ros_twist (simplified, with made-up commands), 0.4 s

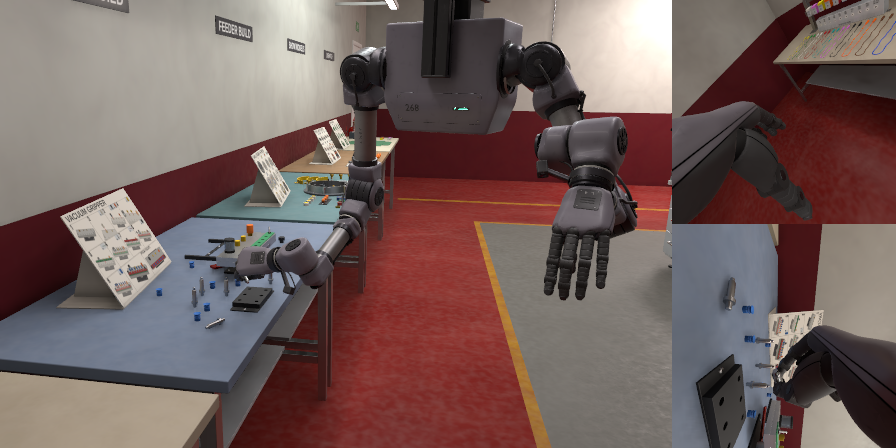R 239 -470 99, -52 -64 -56, 67 -72 20, 0, tips 14 37 124, 21 58 125, 5 45 63, -12 43 56, -28 40 51. L 497 376 336, 0 0 -100, -100 0 0, 96, tips 15 12 123, 26 -105 124, 5 -106 125, -16 -106 122, -40 -102 103. Base. Camera 1364 494 615, -83 -50 -24, -52 86 1

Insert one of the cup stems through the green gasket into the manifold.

right_twist: {linear: {x: 0.000, y: 0.000, z: 0.000}, angular: {x: 0.00, y: 0.00, z: 0.00}}
right_gripper: {position: 0.000}
right_thumb: {thumb_x: 0.000, thumb_y: 0.000, thumb_z: 0.000}
right_index: {index_x: 0.000, index_y: 0.000, index_z: 0.000}
right_middle: {middle_x: 0.000, middle_y: 0.000, middle_z: 0.000}
right_ring: {ring_x: 0.000, ring_y: 0.000, ring_z: 0.000}
right_little: {little_x: 0.000, little_y: 0.000, little_z: 0.000}
left_twist: {linear: {x: 0.000, y: 0.000, z: 0.000}, angular: {x: 0.00, y: 0.00, z: 0.00}}
left_gripper: {position: 0.096}
left_thumb: {thumb_x: 0.000, thumb_y: 0.000, thumb_z: 0.000}
left_index: {index_x: 0.000, index_y: 0.000, index_z: 0.000}
left_middle: {middle_x: 0.000, middle_y: 0.000, middle_z: 0.000}
left_ring: {ring_x: 0.000, ring_y: 0.000, ring_z: 0.000}
left_little: {little_x: 0.000, little_y: 0.000, little_z: 0.000}
cmd_vel: {linear: {x: 0.081, y: -0.027}, angular: {z: -0.484}}
